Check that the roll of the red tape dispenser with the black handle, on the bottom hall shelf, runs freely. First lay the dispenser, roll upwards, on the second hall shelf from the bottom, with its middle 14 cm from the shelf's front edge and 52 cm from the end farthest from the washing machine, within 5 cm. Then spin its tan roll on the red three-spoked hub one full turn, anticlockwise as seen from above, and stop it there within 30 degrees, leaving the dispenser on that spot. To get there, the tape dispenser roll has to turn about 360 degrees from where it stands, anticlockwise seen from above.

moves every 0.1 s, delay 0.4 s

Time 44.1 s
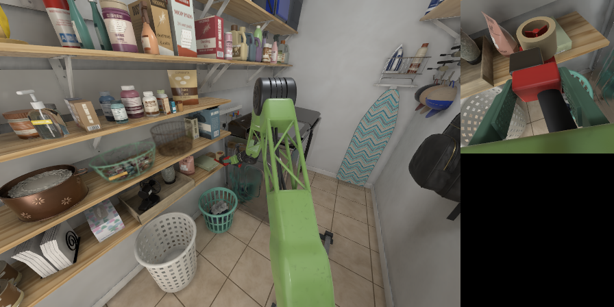C528 R491643491437550559569500573060e534520388

R487455482
R489464486
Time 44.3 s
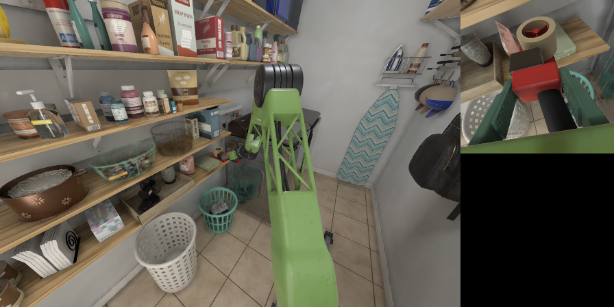C528 R488631485437550560569500572060e533511378

R493474490
R496482493
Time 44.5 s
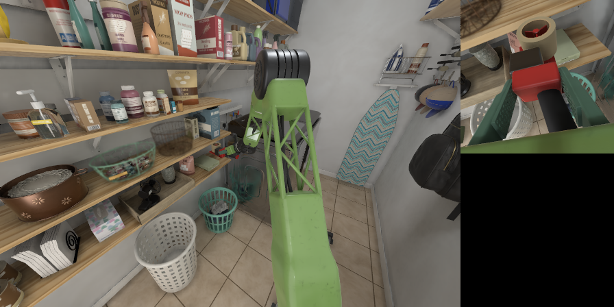C528 R485619481437550560569500572060e531503368

R498492497
hold
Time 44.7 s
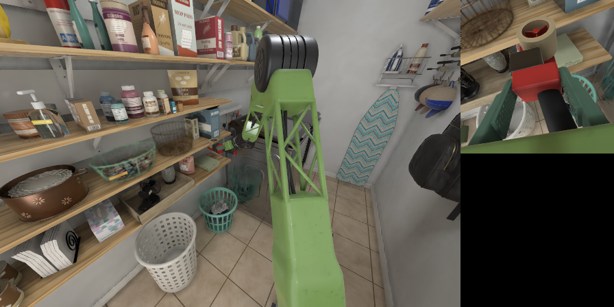C528 R482610477437550560569500572060e530497360

hold
hold
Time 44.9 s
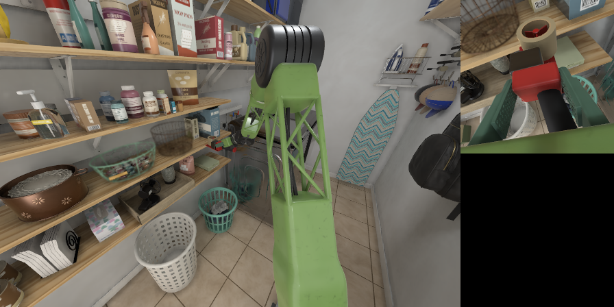C528 R481605475437550560569500573060e530494355

B500501500
B497503500
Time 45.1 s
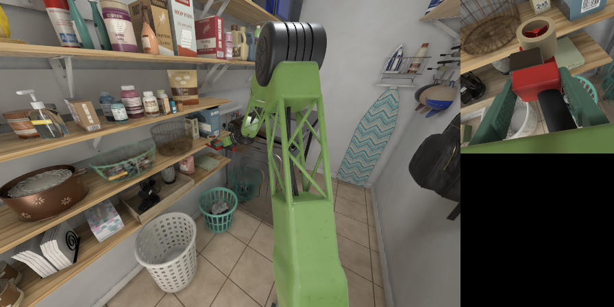C528 R480604474437550559569500573060e530493353

B493506500
B490510500
R499499500 B487514500
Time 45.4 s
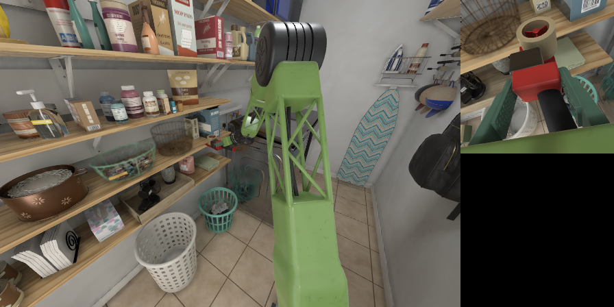C528 R480604474437550559569500573060e530493353

B484517500
B481520500
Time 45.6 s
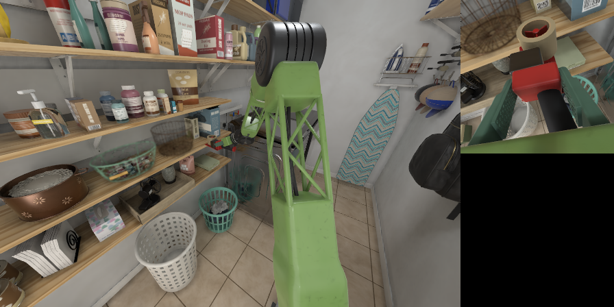C529 R480604474437550559569500573060e530493354

B478523500
B474526500
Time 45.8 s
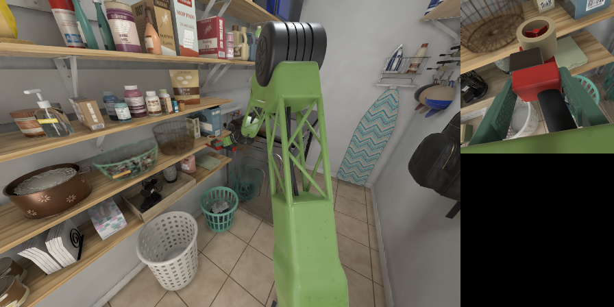C529 R480604474437550559569500573060e530493354

B472529500
B469532500
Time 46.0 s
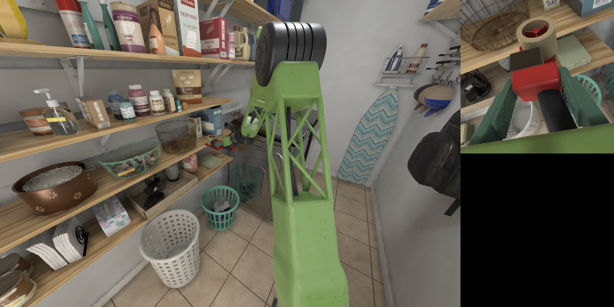C528 R480604474437550559569500573060e530493354

B466534500
B464537500
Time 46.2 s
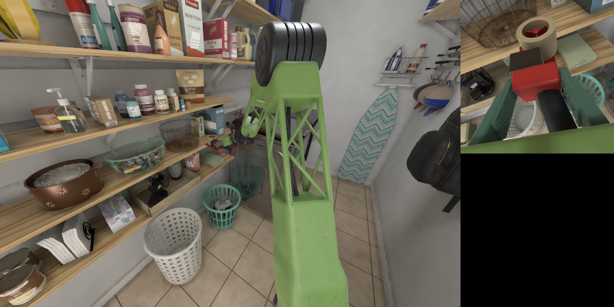C529 R480604474437550559569500573060e531493355

B462540500
B460542500
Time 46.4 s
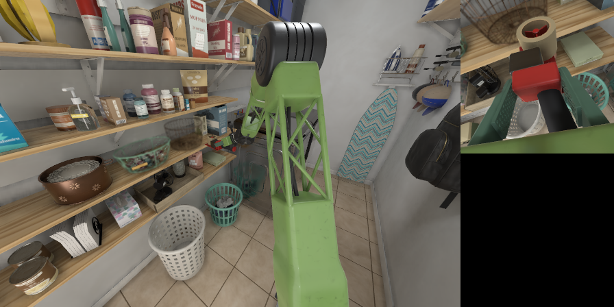C528 R480604474437550559569500573060e531493355

B458543500
B456545500
